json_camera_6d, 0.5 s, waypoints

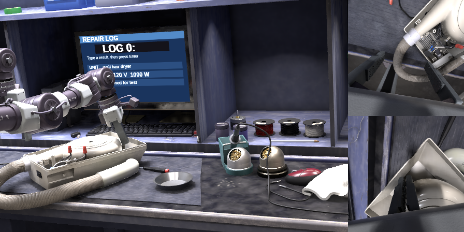R -153 92 1863, 34 90 26, 3 27 -96, 5. L -480 59 1720, 9 97 24, 92 1 -38, 104. Camera 1507, -10 -97 -24
{"right": {"position": [-0.153, 0.092, 1.863], "rotation": [0.939, -0.337, -0.069, 0.025, 0.266, -0.964], "gripper": 0.005}, "left": {"position": [-0.480, 0.059, 1.720], "rotation": [0.373, -0.259, 0.891, 0.923, 0.008, -0.384], "gripper": 0.104}}

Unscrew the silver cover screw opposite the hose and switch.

{"right": {"position": [-0.153, 0.092, 1.866], "rotation": [0.888, -0.360, 0.287, 0.374, 0.198, -0.906], "gripper": 0.000}, "left": {"position": [-0.480, 0.059, 1.720], "rotation": [0.373, -0.259, 0.891, 0.923, 0.007, -0.384], "gripper": 0.104}}
